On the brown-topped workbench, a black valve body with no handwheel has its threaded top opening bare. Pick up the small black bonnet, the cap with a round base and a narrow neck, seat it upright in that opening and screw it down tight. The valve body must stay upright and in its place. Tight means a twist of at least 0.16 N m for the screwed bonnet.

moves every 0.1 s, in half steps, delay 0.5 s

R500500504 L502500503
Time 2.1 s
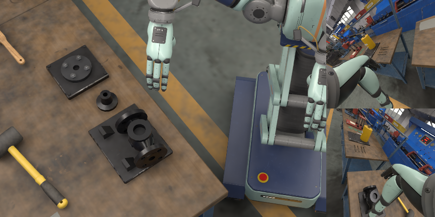C559 R495774442499600500482500402096t515488623i521606624m504606625r487607622e493764541 L587789419501600499518500598096t515512623i521394624m504394625r487393622e673755434

hold
Ri501500500r500489501
Ri502500500m501500500r500458494
Ri502500500m502500500r502437467
Rm502500500r503450448
Rr502478458
Rr501496480 L499498503
Rr500499493
Ri500498501r500501494
R494504509500498500500t500504501i500493501m500496500r500501496
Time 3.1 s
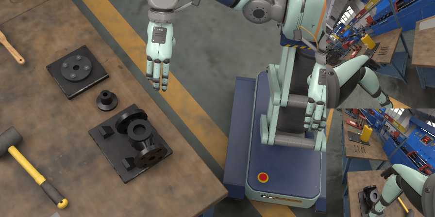C559 R495774442500600500482500402096t515488623i523605624m504606625r487576620e493764541 L588789419501600500518500598096t515512623i521394624m504394625r487393622e673755434

R480510517500496500500t500507501i500490501m500493500
R461520528500494500500t500509501i501489500m500490500
R444528539500492500500t500510501i501490500m500489500
R434538545500492500500t500510500i500490500m500489500
R427546549500492500500t500511500i500495500m500489500
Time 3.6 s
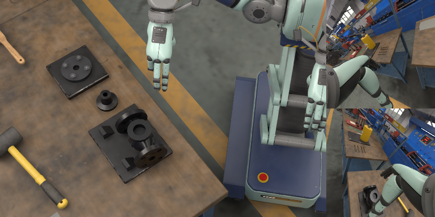C559 R495774442500600500482500402096t515488623i523605624m506606625r490539568e493764541 L587789419501600500518500598096t515512623i521394624m504394625r487393622e673755434

R425552553502490499500t500510500i500496500m500494500
R426556555503490501500t500504500i500496500m500495500
R429560548501490502500t500504500m500496500e481616438 Le497512492
R431564545501490502500t500503500e495598448
R434574545503490501500t500512499i500495500m500494499r500500497e502560484
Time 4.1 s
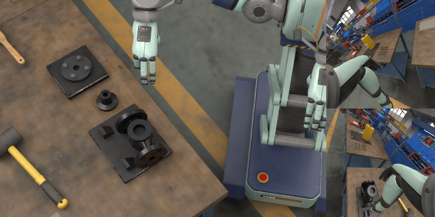C559 R485778448499600500487500401078t515499625i524590626m506594625r490540566e488778543 L587789419501600500518500598096t515512623i521394624m504394625r487393622e673755434

R438570545503490501500t500499500i500499500m500499500r501500500e505536511
R443574541501492502500t500498500i500501500m500501500r500500501e506530524
R447578536501492502500e507528526
R456586531501490502500e508530523
R466592524501490502500e509534518
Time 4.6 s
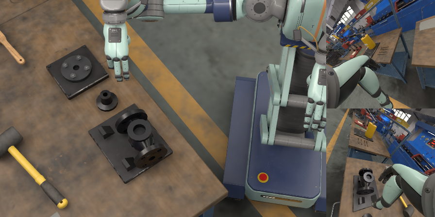C559 R464794459501600499497499400057t515511625i524582626m506583625r490540566e483811529 L587789418501600500518500598096t515512623i521394624m504394625r487393622e673755434

R476586518501492502500e510534512
R485574514501494502500e509524513
R494556509e505512516
R499536506500498500500
R502522503
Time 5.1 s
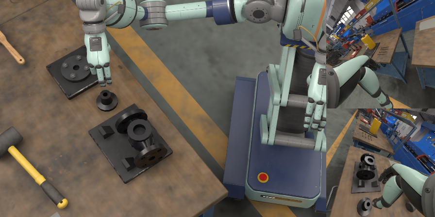C559 R448815468501600499505499400055t515512624i524582626m506582625r490540566e485824534 L587789419501600500518500598096t515512623i521394624m504394625r487393622e673755434

hold
R501502502
hold
hold
R504498502
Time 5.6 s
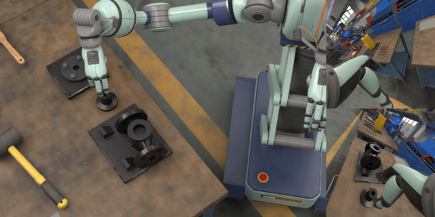C559 R444833471500600500510500401056t515512624i524582626m506582625r490540566e488833538 L587789419501600500518500598096t515512623i521394624m504394625r487393622e673755434

hold
R502502503t500501500
R501508502i500499500m500499500
R499516498
R498526497
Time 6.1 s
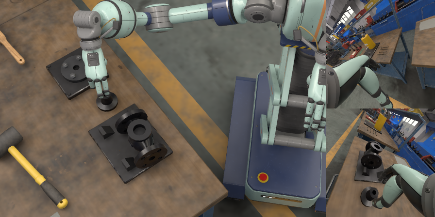C559 R444834471500600500510500401056t515512624i524582626m506582625r490540566e488834538 L587789419501600500518500598096t515512623i521394624m504394625r487393622e673755434

R498534497
R498540497
R499542498
R500538500
R503530501t500502500i500498500m500498500
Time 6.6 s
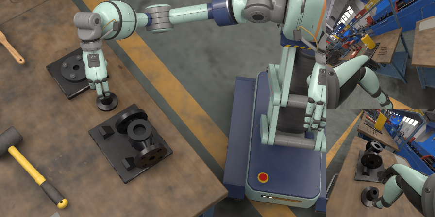C559 R444836470500600500510500401054t515512624i524582626m506582625r490540566e489835538 L587789419501600500518500598096t515512623i521394624m504394625r487393622e673755434

R503520501t500505500i500495500m500495500
R502514503i500495500
R502510503t500504500i500495500m500495500
R501506502t500504500i500495500m500495500
R501502502500498500500t500504500i500494500m500495500
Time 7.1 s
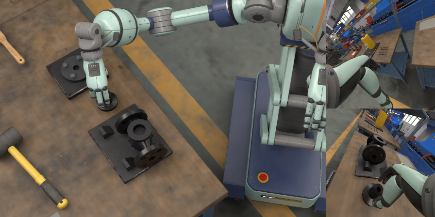C559 R443847469500600500510500401054t515512624i524581626m506581625r490540566e491840539 L587789419501600500518500598096t515512623i521394624m504394625r487393622e673755434

R502500503500496500500t500504500i500494500m500495500
R502498503500494500500t500504500i500494500m500495500
Rt500505500i500494500m500495500
R501498502500496500500t499500500i500499500m500495500
R502498503500496500500t500502499i500497499m501500500
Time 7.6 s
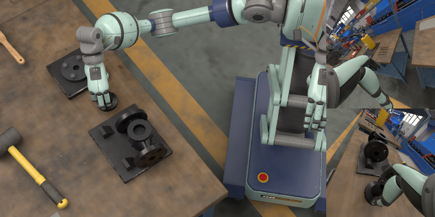C559 R443851469500600500510500401042t515518625i524574626m506575625r490540566e492842539 L587789419501600500518500598096t515512623i521394624m504394625r487393622e673755434

Rt501514497i499491498m500495498r500500498
Rt502526493i498486496m500490496r500500497
Rt501524494r500500497
Rr500500497
Rr500500497
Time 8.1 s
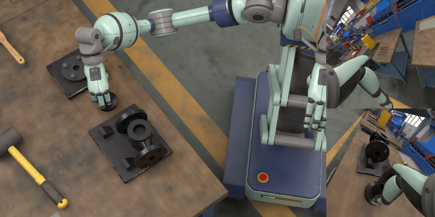C559 R443851469500600500513500401032t515521625i524569626m506568625r490540566e492841539 L587789419501600500518500598096t515512623i521394624m504394625r487393622e673755434

Rr500500497
Rr500500497
R503496505
Rr500501497
hold
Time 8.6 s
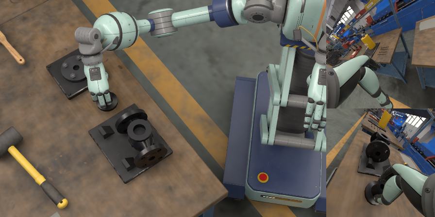C559 R443851469500600500515500401030t515523624i524568626m506567625r490540563e491841539 L587789419501600500518500598096t515512623i521394624m504394625r487393622e673755434

hold
R502478503500494500500t503523493m499490496r500501499
R503458501500490500500
R504430500498486501500t503526493i498485496m500488496r500501499
R506410498498480501500t503528491i498483495m500487495r500501499
